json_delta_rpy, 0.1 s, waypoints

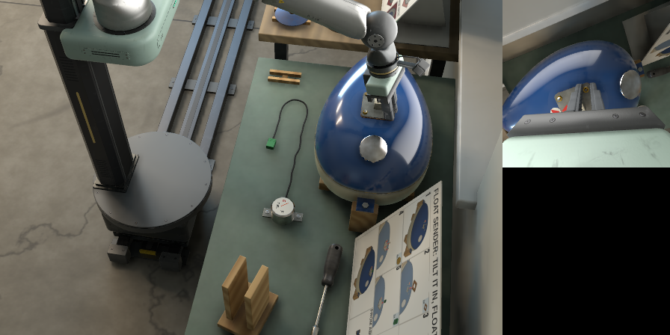R 748 -245 227, 24 -9 -97, -27 -96 2, 14. Camera 680 -1315 1399, -14 59 -80, 98 19 -4

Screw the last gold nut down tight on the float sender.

{"arm": {"position": {"x": 1.1, "y": 1.2, "z": -1.0}, "rotation": {"roll": 1.4, "pitch": 7.7, "yaw": 11.1}}}
